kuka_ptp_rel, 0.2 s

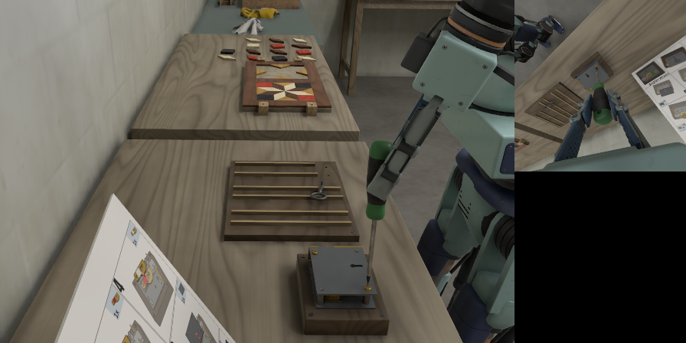R joints -30 26 41 104 -42 64 112, 337 375 237, 32 -13 -94, 38 93 0, 32. Torso joints 452. Base. Camera 497 928 520, 0 -89 -46, -100 -1 1

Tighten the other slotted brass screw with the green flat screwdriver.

PTP_REL {A1 3.34, A2 -2.88, A3 2.34, A4 2.99, A5 -0.66, A6 -3.01, A7 -11.41}
GRIP(17.9)
